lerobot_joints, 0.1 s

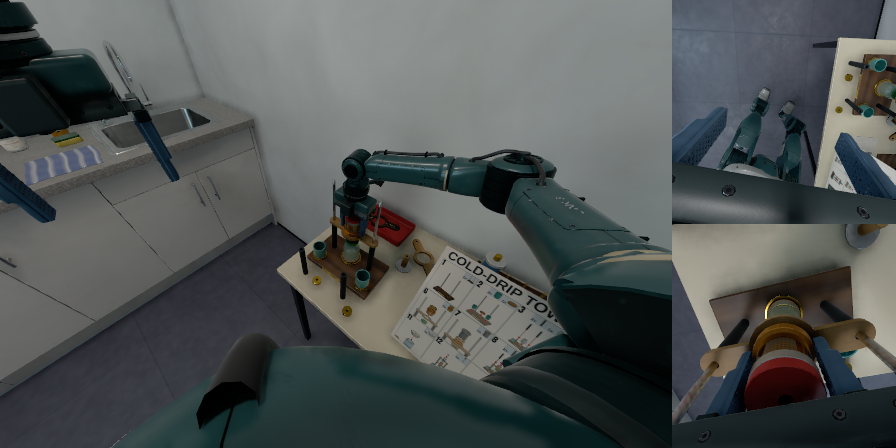R joints 77 37 -92 76 82 -78 98, 540 -224 179, 0 0 -100, -85 -53 0, 58. L joints 122 40 -90 104 -61 103 -93, 388 152 514, 0 0 -100, 33 -94 0, 110. Torso joints 475. Base. Head -18 45. Camera 106 -26 666, 67 -22 -71, -32 -95 0
{"right_j1.pos": 77.1, "right_j2.pos": 36.7, "right_j3.pos": -92.0, "right_j4.pos": 75.9, "right_j5.pos": 82.3, "right_j6.pos": -78.0, "right_j7.pos": 98.4, "right_grip.pos": 53, "left_j1.pos": 121.8, "left_j2.pos": 40.2, "left_j3.pos": -89.7, "left_j4.pos": 104.3, "left_j5.pos": -60.8, "left_j6.pos": 103.3, "left_j7.pos": -92.8, "left_grip.pos": 100, "t1.pos": 475.2, "forward.pos": 0.0, "left.pos": 0.0, "turn_left.pos": 0.0, "pan.pos": -18.4, "tilt.pos": 44.9}

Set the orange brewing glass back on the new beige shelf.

{"right_j1.pos": 77.0, "right_j2.pos": 36.7, "right_j3.pos": -92.0, "right_j4.pos": 75.9, "right_j5.pos": 82.3, "right_j6.pos": -77.9, "right_j7.pos": 98.4, "right_grip.pos": 66, "left_j1.pos": 121.8, "left_j2.pos": 40.2, "left_j3.pos": -89.7, "left_j4.pos": 104.3, "left_j5.pos": -60.8, "left_j6.pos": 103.3, "left_j7.pos": -92.8, "left_grip.pos": 100, "t1.pos": 475.1, "forward.pos": -0.1, "left.pos": 0.0, "turn_left.pos": 0.0, "pan.pos": -18.5, "tilt.pos": 44.9}
